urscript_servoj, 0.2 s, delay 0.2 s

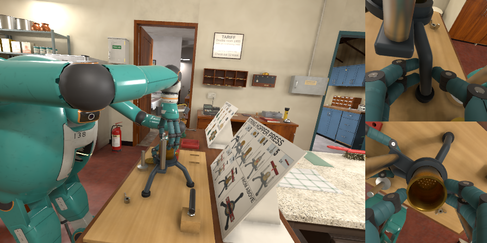R joints 97 36 -65 91 -89 97 -54, 466 -19 177, 1 1 -100, 62 -78 -1, 49, tips 0 -34 146, 12 32 147, -12 33 147. L joints 44 42 -33 89 -68 73 -149, 425 55 58, -22 -87 -45, -96 12 25, 13, tips 0 15 144, 12 -16 146, -12 -15 146. Torso joints 472. Base. Camera 563 -615 395, -8 97 -22, 99 9 7
servoj([1.6847, 0.6330, -1.1371, 1.5838, -1.5572, 1.6847, -0.9403]) # right
rq_move(156) # right
set_thumb([0.000, -0.034, 0.146]) # right
set_index([0.012, 0.032, 0.147]) # right
set_middle([-0.012, 0.033, 0.147]) # right
servoj([0.7707, 0.7338, -0.5840, 1.5541, -1.1844, 1.2726, -2.5956]) # left
rq_move(228) # left
set_thumb([0.000, 0.015, 0.144]) # left
set_index([0.012, -0.016, 0.146]) # left
set_middle([-0.012, -0.015, 0.146]) # left
set_torso([0.472])
set_base([0.000, 0.000, 0.0000])

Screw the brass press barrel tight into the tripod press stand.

servoj([1.6828, 0.6319, -1.1355, 1.5835, -1.5568, 1.6858, -1.4765]) # right
rq_move(142) # right
set_thumb([0.000, -0.037, 0.146]) # right
set_index([0.012, 0.036, 0.147]) # right
set_middle([-0.012, 0.037, 0.147]) # right
servoj([0.7701, 0.7341, -0.5834, 1.5541, -1.1834, 1.2726, -2.5966]) # left
rq_move(255) # left
set_thumb([0.000, 0.005, 0.140]) # left
set_index([0.012, -0.006, 0.143]) # left
set_middle([-0.012, -0.008, 0.144]) # left
set_base([0.000, 0.000, 0.0001])
